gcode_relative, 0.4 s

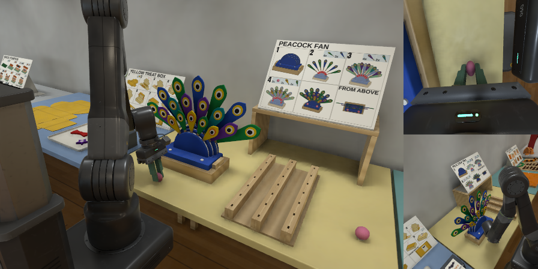R 320 63 20, 0 -24 -97, -100 0 0, 20. Base. Camera -319 -504 557, 79 47 -40, 53 -85 3

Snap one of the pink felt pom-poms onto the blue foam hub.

G91 G1 X3.8 Y0.7 Z22.8 A0.5 B0.1 C2.5 S10.5
